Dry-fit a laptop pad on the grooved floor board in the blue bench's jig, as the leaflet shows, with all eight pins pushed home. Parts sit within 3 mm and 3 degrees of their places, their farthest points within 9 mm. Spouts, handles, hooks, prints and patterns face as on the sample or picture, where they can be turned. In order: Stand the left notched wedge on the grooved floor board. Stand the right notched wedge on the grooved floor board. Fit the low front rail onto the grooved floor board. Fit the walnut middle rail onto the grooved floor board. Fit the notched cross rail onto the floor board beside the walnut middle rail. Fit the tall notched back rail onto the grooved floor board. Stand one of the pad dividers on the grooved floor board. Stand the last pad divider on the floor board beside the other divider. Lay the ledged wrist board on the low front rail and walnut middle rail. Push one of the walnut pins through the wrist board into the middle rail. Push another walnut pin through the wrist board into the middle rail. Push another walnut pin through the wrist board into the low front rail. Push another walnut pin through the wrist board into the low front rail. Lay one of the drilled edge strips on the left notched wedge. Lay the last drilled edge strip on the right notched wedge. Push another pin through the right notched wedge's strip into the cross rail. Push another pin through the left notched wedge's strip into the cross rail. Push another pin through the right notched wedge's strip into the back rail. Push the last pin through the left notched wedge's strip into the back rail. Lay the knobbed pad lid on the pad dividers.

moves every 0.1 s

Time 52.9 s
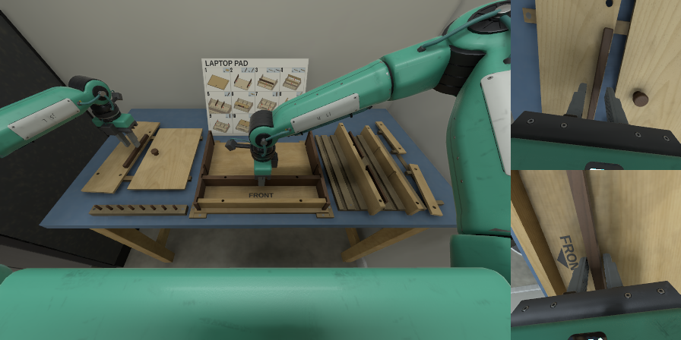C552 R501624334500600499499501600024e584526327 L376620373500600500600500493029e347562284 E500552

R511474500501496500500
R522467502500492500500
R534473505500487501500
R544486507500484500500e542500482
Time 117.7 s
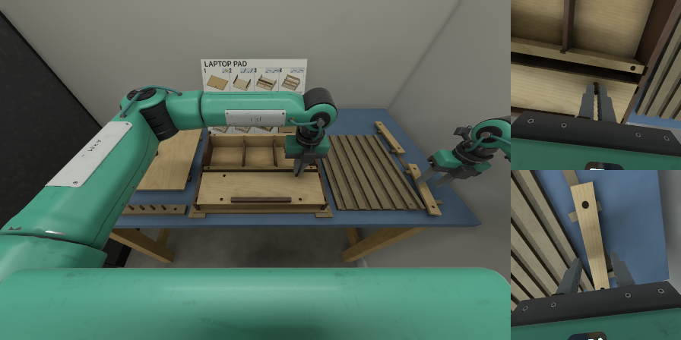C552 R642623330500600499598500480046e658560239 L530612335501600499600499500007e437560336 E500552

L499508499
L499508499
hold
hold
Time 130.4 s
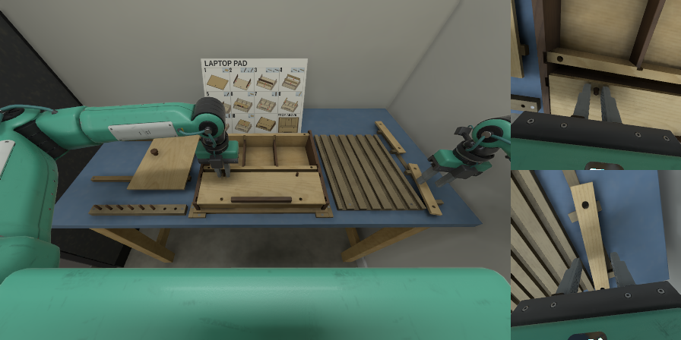C552 R642623330500600499598500480046e659560239 L471616334501600500600499500017e378561319 E500552

L492484496500500500504
L476487489
L458495481
L448501477
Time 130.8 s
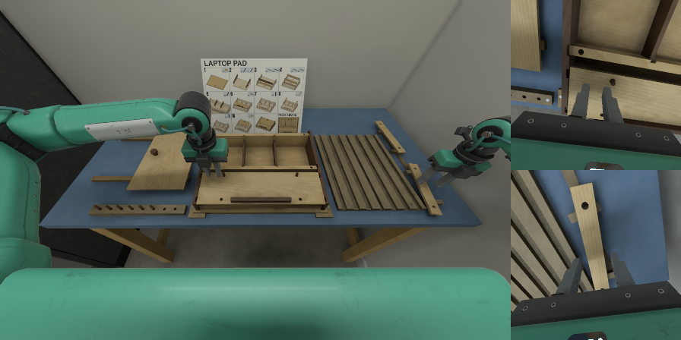C552 R642623330500600499598500480046e658560239 L461612330501600500600499500021e369559312 E500552

L447504476e455499456
L448505477
L449505477
L448505476
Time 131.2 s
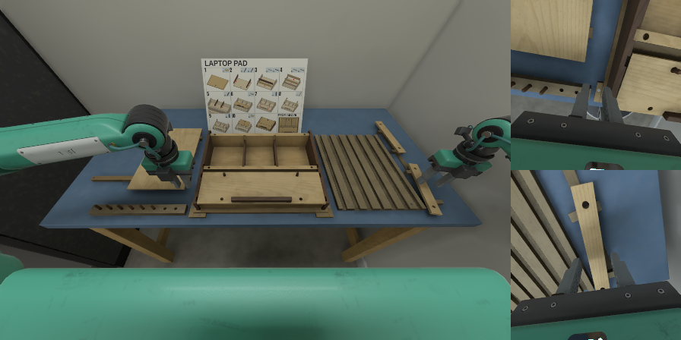C552 R642623330500600499598500480046e659560239 L439613320502600500600498500021e350559291 E500552

L448505476
L452506478
L458507481500500501500
L473510488
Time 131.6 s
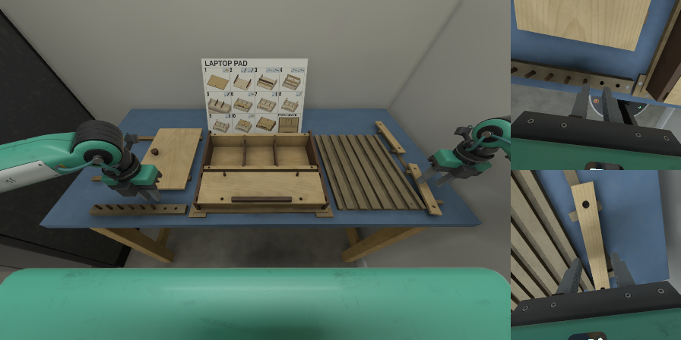C552 R643623331500600499598500480046e659560239 L419616311502600500600498500021e338560265 E500552

L488512494
L497508498
hold
hold
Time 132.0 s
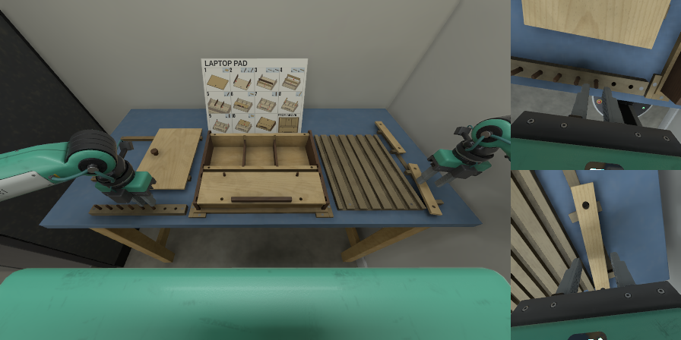C552 R642623331500600499598500480046e659560239 L416620310501600500600499500021e337561261 E500552

L499499499
L499500499
L500505500
L500510500
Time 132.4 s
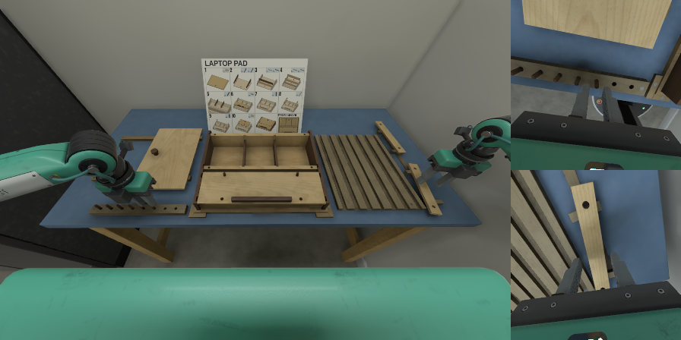C552 R642623331500600499598500480046e659560239 L416620310501600500600499500021e337561261 E500552

L500511499
L500510499
hold
hold
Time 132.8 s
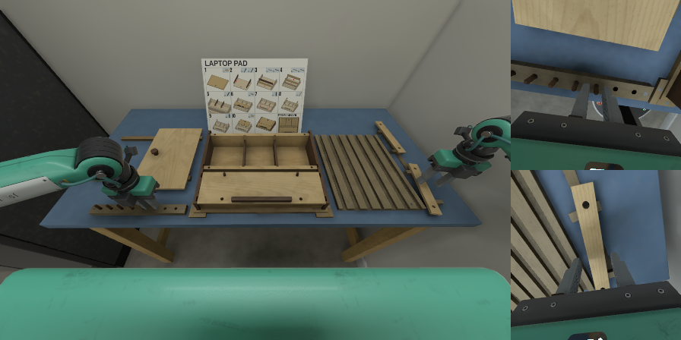C552 R642623331500600499598500480046e659560239 L416625310501600500600499500021e337562261 E500552

hold
L499500499500500500479
hold
hold
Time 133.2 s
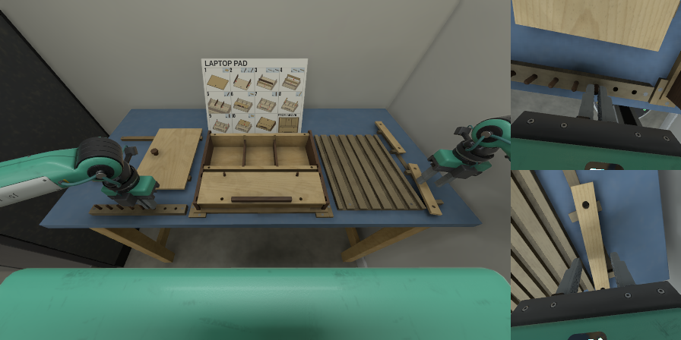C552 R642623331500600499598500480046e659560239 L416625310501600500600499500007e337562261 E500552

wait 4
L500500499
hold
hold
L500492499
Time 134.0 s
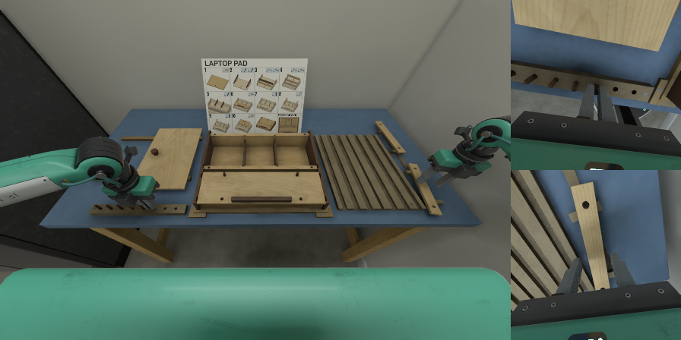C552 R642623331500600499598500480046e659560239 L416625310501600500600499500007e337562262 E500552

L501481499
L505467499e501490506
Re500497502 L512459499e504487515
L527463500e511489533
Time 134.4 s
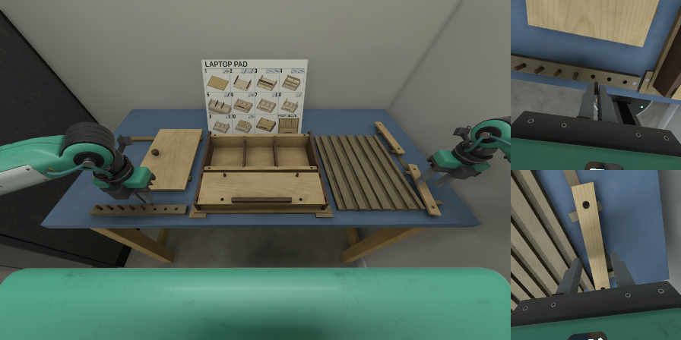C552 R642624331500600499598500480046e659560239 L419613310501600500600499500007e338559264 E500552

L540475501e519492551
L549487502500500500500e527494561
L553495501e533495563
L554498500e539497562
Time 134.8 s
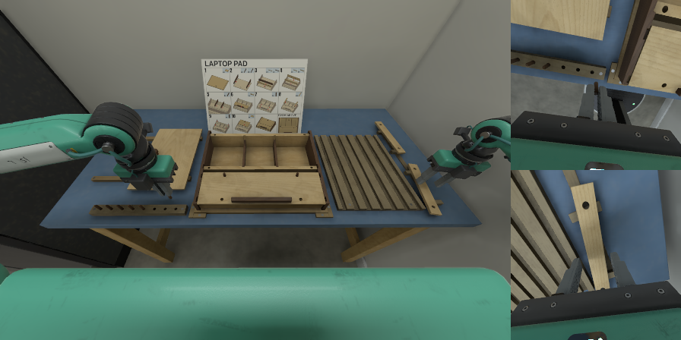C552 R642623330500600499598500480046e659560239 L438606311500600500600500500007e349556288 E500552

L553498501e544495558
L553498501
L553498500
L553498501
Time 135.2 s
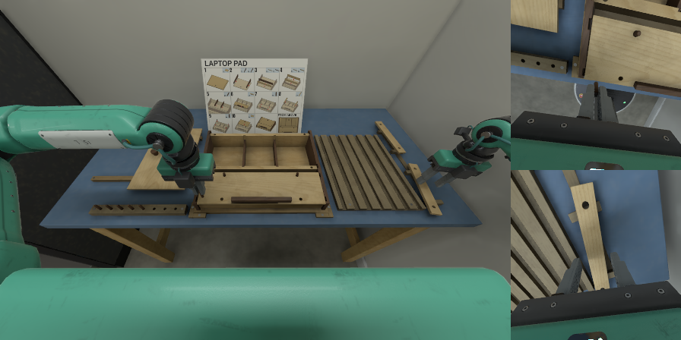C552 R642623330500600499598500480046e659560239 L461605311500600499600500500007e369554312 E500552

L552498501
L552498500
L552498500
L552498501
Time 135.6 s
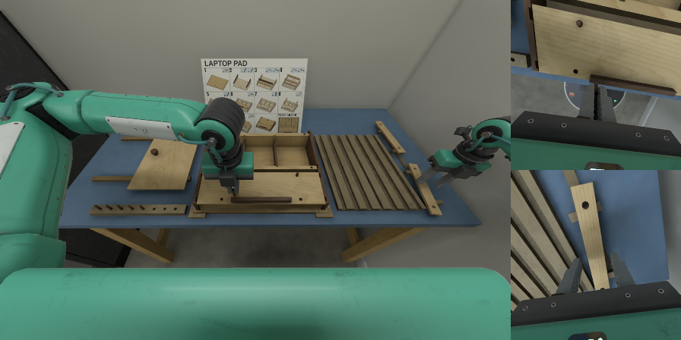C552 R642623330500600499598500480046e659560239 L481604312500600499600500500007e393553327 E500552

L552498501e556494519
L552498500
L552498500
L552498500
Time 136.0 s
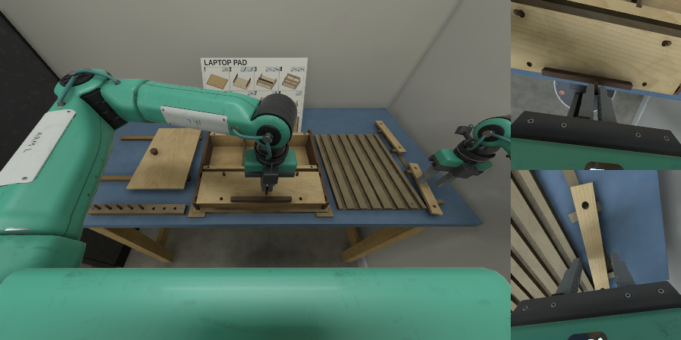C552 R642623330500600499598500480046e658560239 L507603313500600499600500500007e417550334 E500552

L551498500500500499500
L547499500
L540501500
L525506500
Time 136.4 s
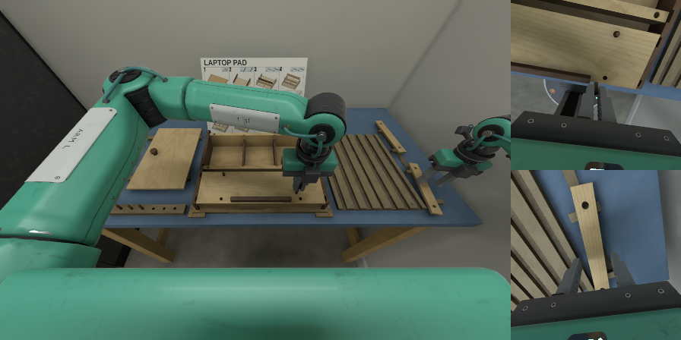C552 R642623330500600499598500480046e658560239 L527603313500600499600500500007e437550335 E500552

L510510500
L501508500
L499505500
L499502499
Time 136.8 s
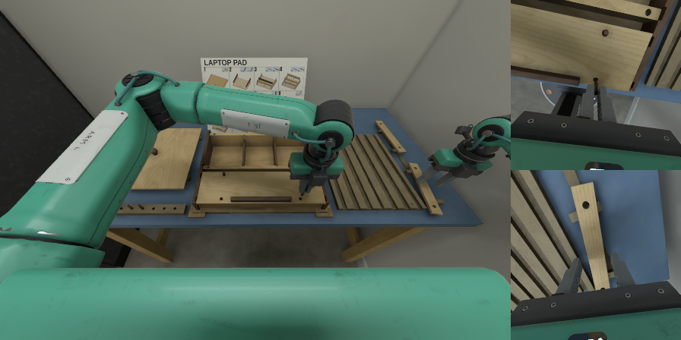C552 R642622330500600499598500480046e658560239 L530607314500600500600500500007e440552335 E500552

hold
hold
L499500499
hold
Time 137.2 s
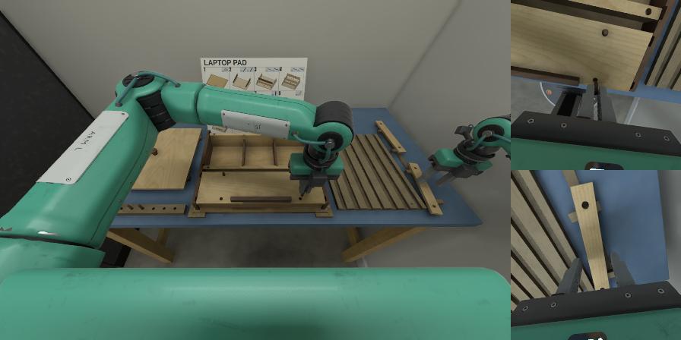C552 R642623330500600499598500480046e658560239 L530607314500600500600500500007e440552335 E500552

hold
L499504499
L498509499
L498510499
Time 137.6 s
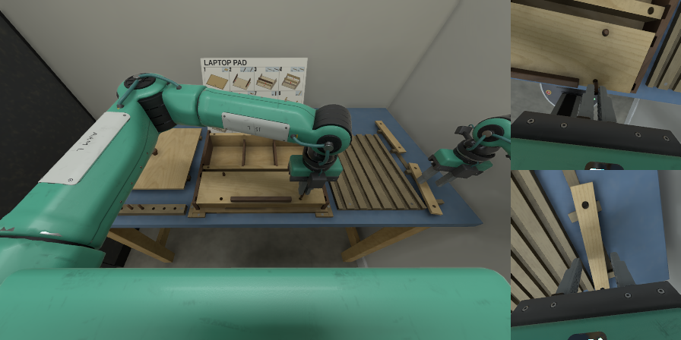C552 R642623330500600499598500480046e658560239 L530609314500600499600500500007e440553335 E500552

L499507499
L499506499
L499506499500500501500
L499507499
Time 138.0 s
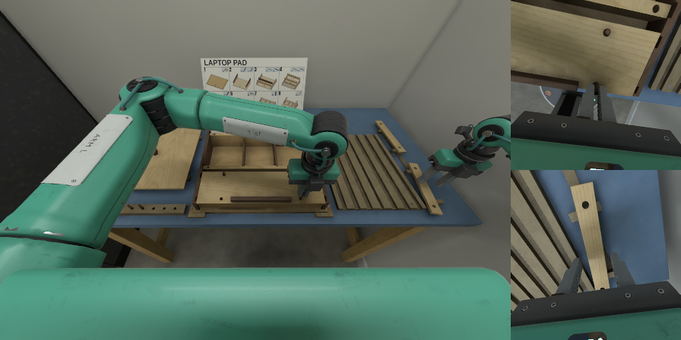C552 R642622330500600499598500480046e658560239 L530612314500600499600500500007e440554336 E500552

L499508500
L499509500
L499508500
hold
